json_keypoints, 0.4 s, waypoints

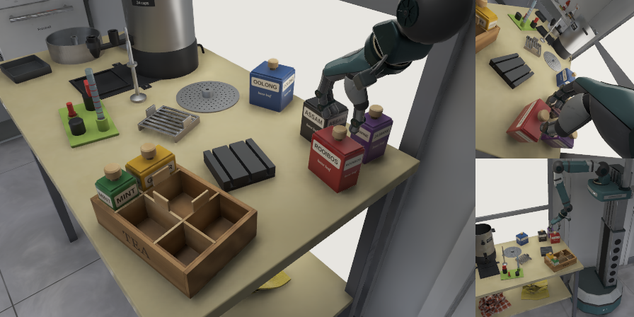R 425 -52 129, 0 -11 -99, 100 -2 0, 42, tips 15 18 125, 24 76 125, 7 75 125. Camera 37 368 473, 68 -39 -62, -50 -87 -1
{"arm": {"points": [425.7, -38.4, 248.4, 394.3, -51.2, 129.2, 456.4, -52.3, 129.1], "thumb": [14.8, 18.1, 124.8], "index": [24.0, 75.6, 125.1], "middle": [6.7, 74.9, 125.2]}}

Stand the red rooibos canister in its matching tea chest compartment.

{"arm": {"points": [425.8, -37.8, 224.8, 402.0, -51.0, 105.5, 449.5, -51.7, 105.6], "thumb": [14.9, 26.0, 124.1], "index": [24.0, 68.8, 125.1], "middle": [6.7, 66.9, 125.2]}}
